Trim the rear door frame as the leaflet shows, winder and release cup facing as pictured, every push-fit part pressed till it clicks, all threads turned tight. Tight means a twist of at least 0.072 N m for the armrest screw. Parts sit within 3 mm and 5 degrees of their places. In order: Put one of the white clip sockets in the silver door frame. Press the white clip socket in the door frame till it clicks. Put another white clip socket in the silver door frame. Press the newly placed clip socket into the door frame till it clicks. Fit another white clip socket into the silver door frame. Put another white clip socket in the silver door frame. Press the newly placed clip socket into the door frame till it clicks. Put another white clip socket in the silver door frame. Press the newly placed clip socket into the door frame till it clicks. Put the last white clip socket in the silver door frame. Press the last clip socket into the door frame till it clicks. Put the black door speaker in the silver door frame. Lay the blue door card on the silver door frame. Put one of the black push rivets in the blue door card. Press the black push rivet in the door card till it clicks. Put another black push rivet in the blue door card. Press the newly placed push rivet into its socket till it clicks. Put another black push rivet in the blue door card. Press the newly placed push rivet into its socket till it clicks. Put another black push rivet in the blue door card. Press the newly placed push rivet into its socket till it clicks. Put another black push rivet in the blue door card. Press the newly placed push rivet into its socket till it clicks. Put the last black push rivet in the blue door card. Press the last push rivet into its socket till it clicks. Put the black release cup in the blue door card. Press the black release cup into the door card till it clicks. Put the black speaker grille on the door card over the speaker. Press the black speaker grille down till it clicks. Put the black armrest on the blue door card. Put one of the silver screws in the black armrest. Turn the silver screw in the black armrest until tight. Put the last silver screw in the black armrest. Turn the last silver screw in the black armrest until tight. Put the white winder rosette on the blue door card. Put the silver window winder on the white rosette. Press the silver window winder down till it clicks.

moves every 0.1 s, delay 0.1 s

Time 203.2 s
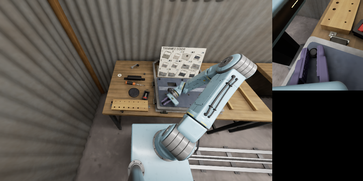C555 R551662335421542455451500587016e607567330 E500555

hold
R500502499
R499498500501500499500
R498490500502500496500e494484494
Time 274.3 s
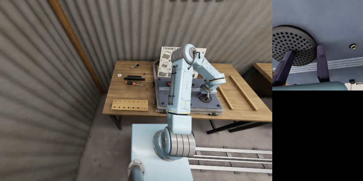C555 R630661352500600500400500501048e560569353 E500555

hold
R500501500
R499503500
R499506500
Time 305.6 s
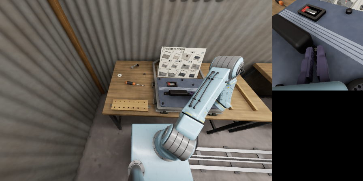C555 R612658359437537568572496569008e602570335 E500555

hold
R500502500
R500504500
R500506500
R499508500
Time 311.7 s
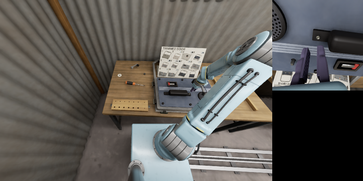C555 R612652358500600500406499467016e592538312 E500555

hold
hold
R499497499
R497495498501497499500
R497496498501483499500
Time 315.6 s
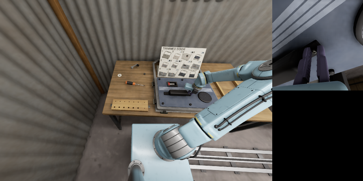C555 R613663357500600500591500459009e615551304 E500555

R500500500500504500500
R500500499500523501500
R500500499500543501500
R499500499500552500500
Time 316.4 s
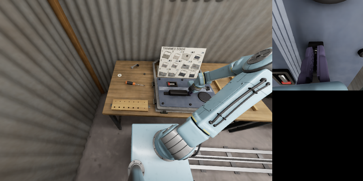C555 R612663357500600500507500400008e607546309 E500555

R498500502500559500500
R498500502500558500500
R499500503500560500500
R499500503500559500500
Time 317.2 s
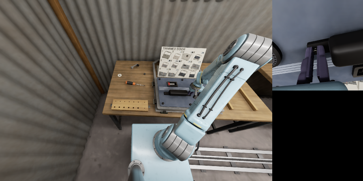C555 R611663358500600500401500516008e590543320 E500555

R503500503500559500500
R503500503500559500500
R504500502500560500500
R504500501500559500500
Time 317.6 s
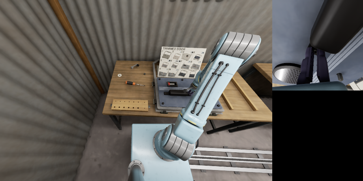C555 R611663358500600500451500587008e582543326 E500555

R504500501500559500500e485504513
R504500500500559500500
R504501499500559500500
R504501498500560500500
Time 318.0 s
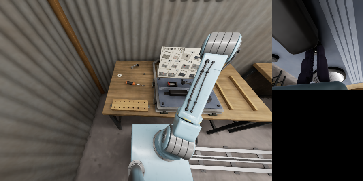C555 R612663359500600500546500589008e573546333 E500555

R504501498500560500500
R503501497500559500500
R503501497500559500500
R502501497499558500500
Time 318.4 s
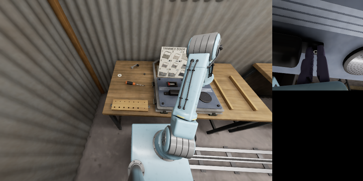C555 R613663358500600501598500518008e563551340 E500555

R501501496499559500500
R501501497500558500500
R500501497500560500500e479518515
R500501497499559499500
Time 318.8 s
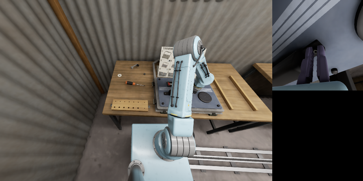C555 R613663357500600501576501435008e553558347 E500555

R499501497499559500500
R499501498500541500500
R500501499500517499500
hold
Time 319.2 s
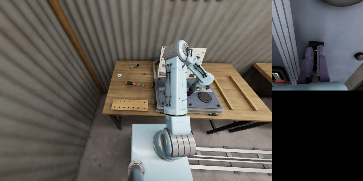C555 R613663357500600501526501404008e547564351 E500555

hold
R501501498500500500510
R501500497500495500505
R502498499499475500500
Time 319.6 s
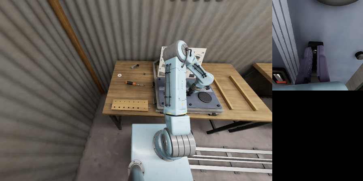C555 R613663357500600501526501403015e547564351 E500555

R503496501499453500500
R503495502500442501500
R503496503500440501500
R502498503500441500500
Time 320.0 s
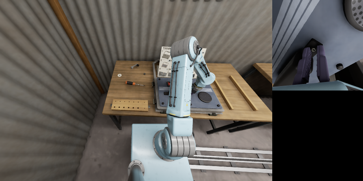C555 R614661357500600500582500443013e553557347 E500555

R501499503500441500500
R500499503500442501500
R499500503500442501500
R499500503500441500500
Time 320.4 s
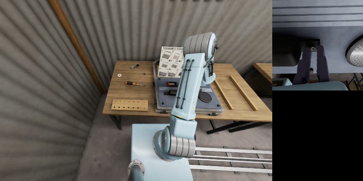C555 R614661358500600500596500529013e562550340 E500555

R498500502500442500500
R498500502500441500500
R498500502500441500500
R497500501500441500500
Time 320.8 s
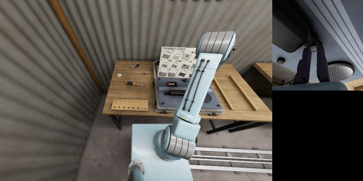C555 R613661359500600500527500596013e573545332 E500555

R496500500500441500500
R497500499500442500500
R497500499500442500500
R498499499500442500500
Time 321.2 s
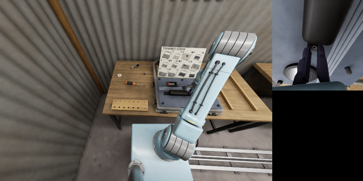C555 R612661359500600500441500581013e582542325 E500555

R498499498500442500500
R499500497500441500500
R499500497500441500500
R500500497500443500500
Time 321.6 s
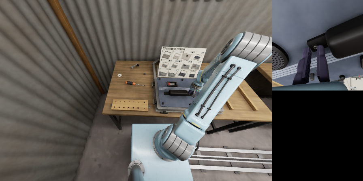C555 R611661358500600500400500504013e590542319 E500555

R500500497500442500500
R501500497500441500500
R502500498501442500500
R502500498501442500500
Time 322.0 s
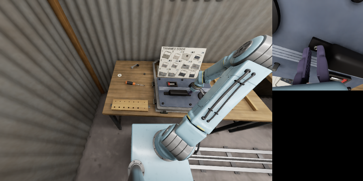C555 R612661357500600500434500425013e598542313 E500555

R503500498500442500500
R503500499500443500500
R503501500500442500500
R503501500501442500500
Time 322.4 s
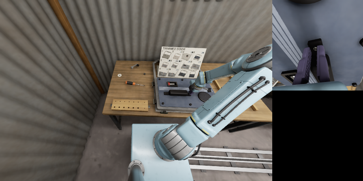C555 R613661356500600500505500400013e604544309 E500555

R502502501501443500500
R501504501500444500500
R501506503500445500500e527520486
R501504502500463500500e525519486
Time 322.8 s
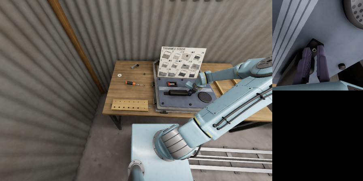C555 R614662357500600500585500448013e616551303 E500555

R502501500500485500500e512509492
R499500501
hold
R500500500500501500487
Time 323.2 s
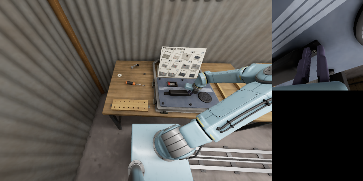C555 R614663357500600500591500459013e618553301 E500555

hold
R499500501
R500500500
R500500500500501500500
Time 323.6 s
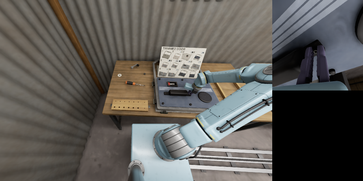C555 R613663357500600500591500459008e618553301 E500555

R500500499500518500500e489491508
R499500498500540500500e475483518
R499500498500551500500
R498500499499555500500
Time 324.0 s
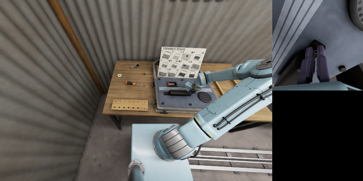C555 R613663357500600501560501420008e611548306 E500555

R498500499499557500500
R498500500500558500500
R498500501500559500500
R498500502500559500500
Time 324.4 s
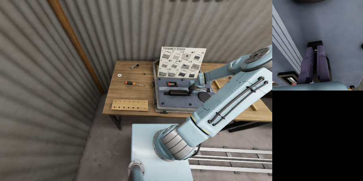C555 R612663357500600500478500403008e603545311 E500555

R498500502500559500500
R498500503499558500500
R499500504499559500500
R500500504500559500500
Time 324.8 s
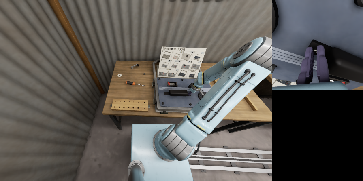C555 R611663357500600500415500448008e597543316 E500555

R500500504500557500500
R501500504500558500500
R502500504500559499500
R503500504500560499500
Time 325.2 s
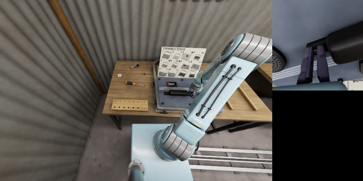C555 R611663358500600500410500543008e587543323 E500555

R503500503500560500500
R504500503500558500500
R504501502500558500500
R505501501500558500500
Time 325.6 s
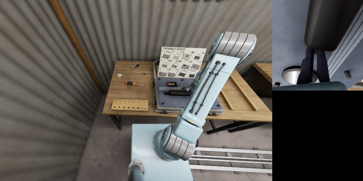C555 R612663359500600500477500597008e579544329 E500555

R505501500500559500500
R505501500500559500500
R504501499500561499500
R504501498499558499500
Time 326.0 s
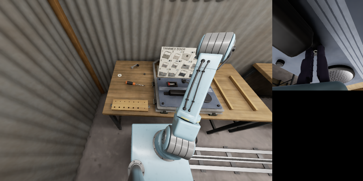C555 R612663359500600500563500578008e569547335 E500555

R503501497500558500500
R503501497500559500500
R502501497499558500500
R501501497499559500500
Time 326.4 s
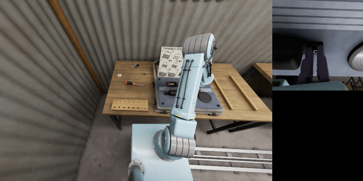C555 R613663358500600500600500501008e560553342 E500555

R501501497500559499500
R500501497500560499500
R499501497500560500500
R499501498499560500500
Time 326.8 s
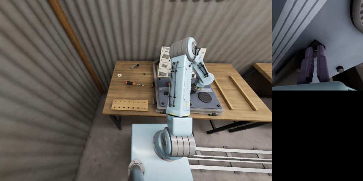C555 R613663357500600501563501422008e550561349 E500555

R499501498499546500500
R500501499500522499500
hold
hold
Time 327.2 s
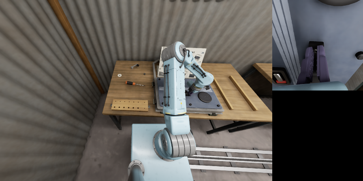C555 R613663357500600500525500403008e545567352 E500555

R500501499500500500510
R501500498500496500505
R502498499500475500500
R503496500500452500500
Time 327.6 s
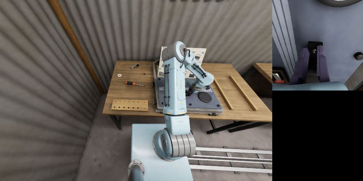C555 R613663357500600501532500405014e546566352 E500555

R504495501500442500500
R503496502499442500500
R501498504499441500500
R501499504500442501500
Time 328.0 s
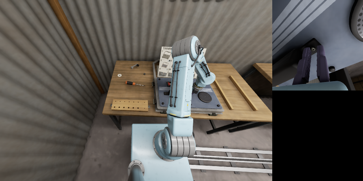C555 R614661357501600500593500463013e554557346 E500555

R500500503500442501500
R500500503500441500500
R499500503500442500500
R498500502500442501500
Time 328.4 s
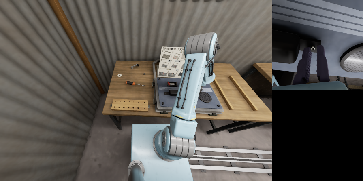C555 R614661359500600500587499550013e563550339 E500555

R497499502500442500500
R497499501500441500500
R497500501500442500500
R497501500500441500500
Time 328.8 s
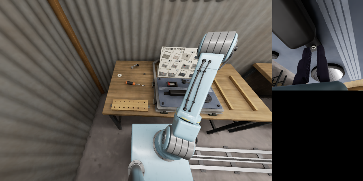C555 R613661359500600500515500599013e572545332 E500555

R497500499500442500500
R497500499500442500500
R498500498500442500500
R498499498500442500500
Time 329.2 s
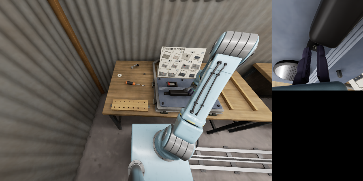C555 R612661359500600500424500565013e583542324 E500555

R499499498500442500500
R499500497500441500500
R500500497500441500500
R500500497501441500500
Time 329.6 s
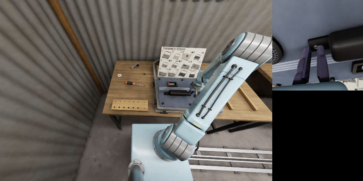C555 R611661358500600500400500494013e589542320 E500555

R501500497501442500500
R502500497500442500500
R502500498500442499500
R502500499501442500500
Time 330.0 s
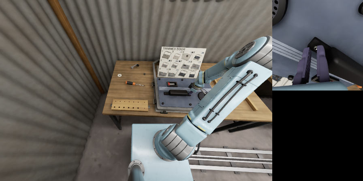C555 R612661356500600500453500412013e599543313 E500555

R503500499500442500500
R504501500500442500500
R502502501500443500500
R502502501500443500500
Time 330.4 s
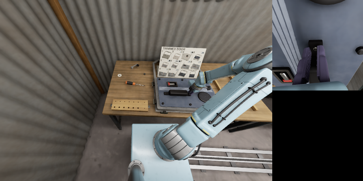C555 R613661356500600500537500407013e607546307 E500555

R502504501500443500500
R501505502500445500500e524516486
R501504502500463500500e521515488
R501501501501486500500
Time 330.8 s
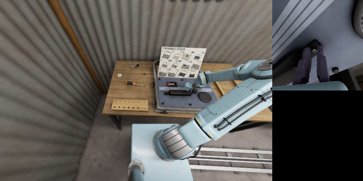C555 R614663357500600500590500457013e616551303 E500555

hold
hold
R500501500499501501487
R498500500
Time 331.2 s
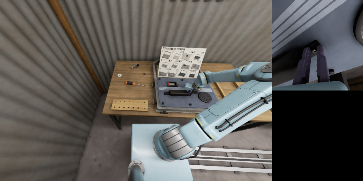C555 R614663357500600500591500459011e617552302 E500555

hold
R500500500500504499500
R500500499500523500500e488492508
R500500498500543500500
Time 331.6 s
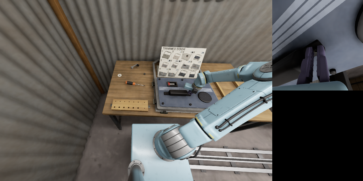C555 R613663357500600500588500453008e616552303 E500555

R499500498500552500500
R498500499500555500500
R498500499499556500500
R498500500499559500500
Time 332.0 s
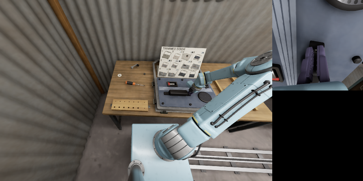C555 R613663357500600500517500401008e607546309 E500555

R498500501500558500500
R498500502500558500500
R498500502500558500500
R499500503500558500500
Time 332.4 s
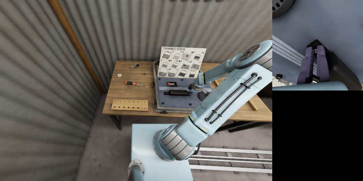C555 R612663357500600500435500424008e599544314 E500555

R499500504499560500500
R500500504499558500500
R501500504500558500500
R501500504500558499500
